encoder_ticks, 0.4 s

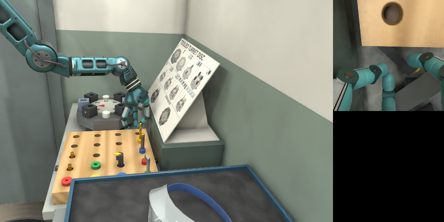R joints -25 27 60 -30 -59 -128, 550 169 888, 0 0 -100, -96 29 0, 23, tips 0 -10 152, 34 19 152, -9 5 153. Torso joints 822. Base. Camera 636 -767 1387, 3 91 -42, 100 0 6
1761,2354,2729,1701,1380,590,23,0,-10,152,34,19,152,-9,5,153,822,0,0,2048

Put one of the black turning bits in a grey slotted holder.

1761,2364,2669,1683,1421,624,22,0,-10,152,34,19,152,-9,5,153,822,0,0,2048
